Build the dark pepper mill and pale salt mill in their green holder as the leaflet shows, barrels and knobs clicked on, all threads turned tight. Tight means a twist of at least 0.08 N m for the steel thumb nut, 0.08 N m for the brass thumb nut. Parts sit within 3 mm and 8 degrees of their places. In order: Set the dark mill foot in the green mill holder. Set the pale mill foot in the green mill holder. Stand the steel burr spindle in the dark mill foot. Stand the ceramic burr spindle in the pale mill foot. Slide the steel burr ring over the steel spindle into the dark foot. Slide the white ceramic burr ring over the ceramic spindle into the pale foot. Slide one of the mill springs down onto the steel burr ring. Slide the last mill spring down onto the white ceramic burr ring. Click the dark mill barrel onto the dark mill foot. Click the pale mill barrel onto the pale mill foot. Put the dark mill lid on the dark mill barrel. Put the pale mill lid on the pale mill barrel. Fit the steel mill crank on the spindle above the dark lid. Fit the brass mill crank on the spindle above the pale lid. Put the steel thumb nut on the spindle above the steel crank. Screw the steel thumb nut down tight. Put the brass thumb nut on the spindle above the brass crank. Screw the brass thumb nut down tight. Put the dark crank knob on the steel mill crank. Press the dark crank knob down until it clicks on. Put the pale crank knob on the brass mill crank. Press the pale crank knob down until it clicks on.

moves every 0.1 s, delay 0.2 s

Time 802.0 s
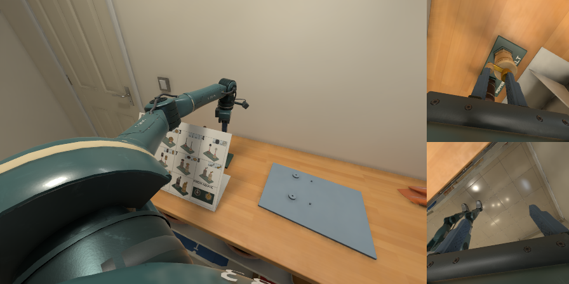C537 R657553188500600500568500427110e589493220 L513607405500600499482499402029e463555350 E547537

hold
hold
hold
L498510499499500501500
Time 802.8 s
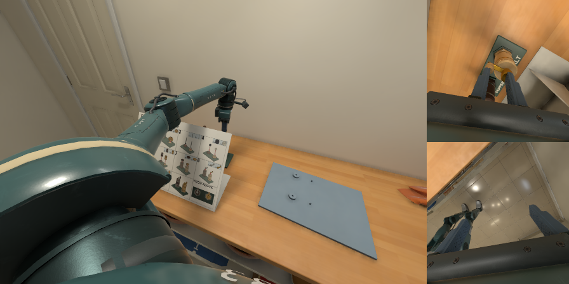C537 R657553188500600500568500427110e589493219 L512606405500600498482498402029e462555350 E547537

L502498504500484495500
L503501504500482495500
L502501504500482495500
L502500505501482495500
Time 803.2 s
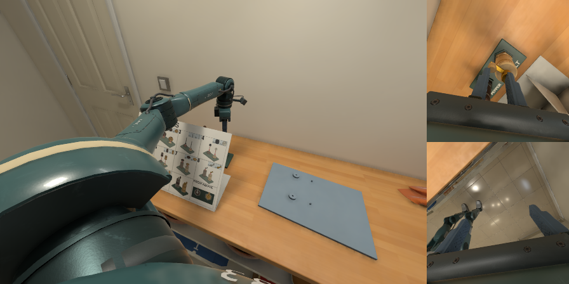C537 R657553188500600500568500427110e589493219 L513605406506600500500500400029e460555350 E547537

L502501505501482494500
L502503504501484495500
L501506504501487496500
L501511503501492498500
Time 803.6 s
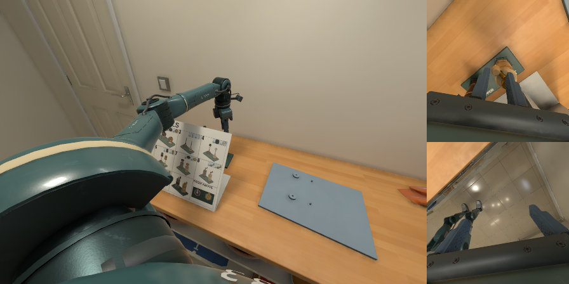C537 R657553188500600500568500427110e589493219 L514606408514599503529499404029e457556349 E547537

L500515501
L500513500
L500506500
hold
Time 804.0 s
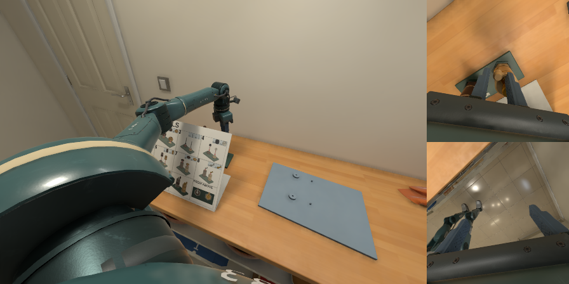C537 R657553188500600500568500427110e589493219 L514610409516599505536499407029e456558349 E547537

hold
L500501500500500500481
hold
hold
hold
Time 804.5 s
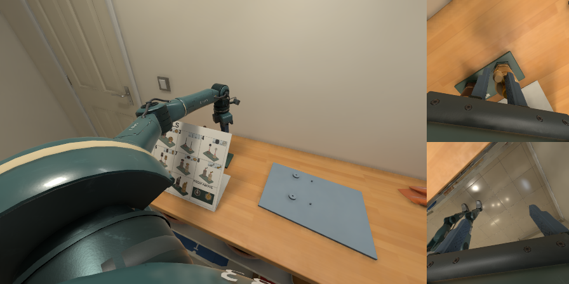C537 R657553188500600500568500427110e589493219 L514611409516599505535499406024e456558349 E547537

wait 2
L500499500500500500493
L500497500
hold
L500498500
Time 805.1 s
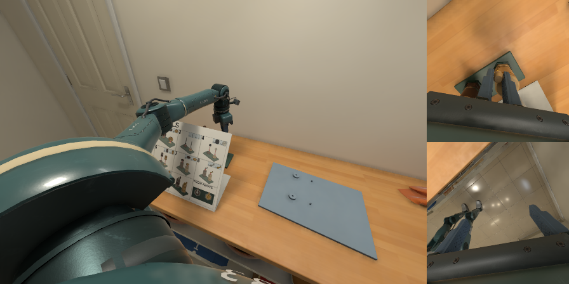C537 R657553188500600500568500427110e589493219 L514611409516599505535499406016e456558349 E547537

hold
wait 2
L499501500500498500500
L499502500500496500500
L499502500
